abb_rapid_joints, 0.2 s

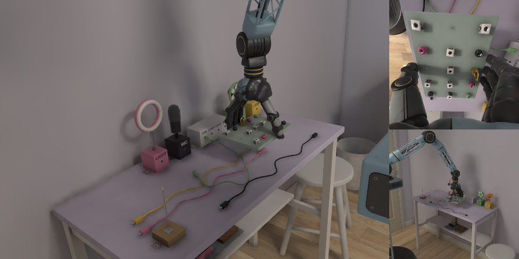R joints 26 54 -1 95 2 30 -28, 694 -317 108, 2 0 -100, 100 0 2, 151, tips 0 -96 174, 30 78 178, 0 78 178, -30 79 178. Torso joints 638. Camera 45 647 625, 63 -66 -40, -75 -66 -9
MoveAbsJ [25.9,54.0,-1.0,94.8,2.1,30.3,-28.1], vmax, fine, tool0;
g_MoveTo 151.0;
Set_thumb [0.0,-95.9,174.0];
Set_index [30.3,78.3,178.1];
Set_middle [0.0,78.5,178.0];
Set_ring [-30.3,78.6,177.8];
Set_torso [638.4];

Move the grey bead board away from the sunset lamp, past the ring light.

MoveAbsJ [21.7,52.9,-1.2,97.7,2.7,29.0,-24.6], vmax, fine, tool0;
g_MoveTo 136.0;
Set_thumb [0.0,-80.2,180.2];
Set_index [30.3,69.0,179.9];
Set_middle [0.0,69.2,179.9];
Set_ring [-30.3,67.6,179.8];
